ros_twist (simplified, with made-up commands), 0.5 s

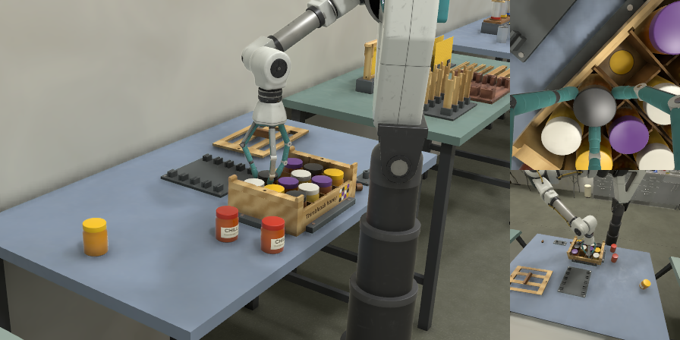R 287 -371 76, -1 0 -100, -97 23 1, 47, tips 0 -30 199, 25 15 199, -27 15 200. Base. Camera 131 1383 800, 10 -92 -37, -99 -12 3

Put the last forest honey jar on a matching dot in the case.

twist: {linear: {x: 0.001, y: 0.000, z: 0.000}, angular: {x: 0.00, y: 0.00, z: 0.00}}
gripper: {position: 0.049}
thumb: {thumb_x: 0.000, thumb_y: -0.028, thumb_z: 0.007}
index: {index_x: 0.034, index_y: 0.018, index_z: 0.009}
middle: {middle_x: -0.034, middle_y: 0.019, middle_z: 0.010}
cmd_vel: {linear: {x: 0.000, y: 0.000}, angular: {z: 0.000}}
